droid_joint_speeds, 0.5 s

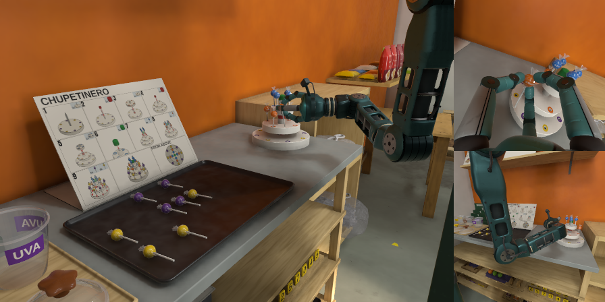R joints 26 -2 108 83 -78 26, 547 -13 982, 97 18 -15, 17 -98 -10, 18, tips 0 -18 152, 15 9 152, -15 8 153. Torso joints 681. Base. Camera -341 796 1237, 79 -51 -33, -55 -84 -1

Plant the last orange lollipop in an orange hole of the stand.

[0.27, 0.24, -0.84, 0.58, 0.04, -1.14, 0.98, 0.000, 0.000, 0.000, 0.001, -0.002, 0.002, -0.002, -0.001, 0.002, 0.000, 0.000, 0.000, 0.000]
